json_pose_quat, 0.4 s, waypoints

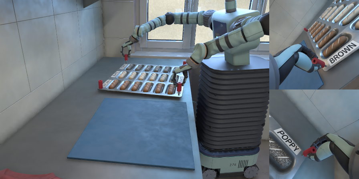R 703 -273 842, 0 0 -100, 97 -26 0, 17, tips 12 24 104, 18 54 105, 4 52 105. L 468 345 840, 0 -1 -100, -97 26 0, 16, tips 13 -23 104, 17 -52 105, 4 -51 106. Base. Camera 789 1417 1270, -8 -92 -39, -100 9 -1
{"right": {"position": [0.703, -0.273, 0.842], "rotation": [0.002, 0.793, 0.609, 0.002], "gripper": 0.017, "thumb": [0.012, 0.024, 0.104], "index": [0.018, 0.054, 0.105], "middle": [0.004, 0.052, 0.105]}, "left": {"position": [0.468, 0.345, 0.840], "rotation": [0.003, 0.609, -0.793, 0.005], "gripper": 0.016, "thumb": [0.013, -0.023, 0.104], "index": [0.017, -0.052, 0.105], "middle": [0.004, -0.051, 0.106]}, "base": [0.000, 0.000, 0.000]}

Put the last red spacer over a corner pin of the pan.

{"right": {"position": [0.704, -0.274, 0.831], "gripper": 0.002, "thumb": [0.013, 0.029, 0.103], "index": [0.018, 0.052, 0.104], "middle": [0.004, 0.050, 0.105]}, "left": {"position": [0.468, 0.345, 0.829], "rotation": [0.003, 0.610, -0.793, 0.004], "gripper": 0.001, "thumb": [0.013, -0.029, 0.103], "index": [0.017, -0.048, 0.104], "middle": [0.004, -0.049, 0.105]}}
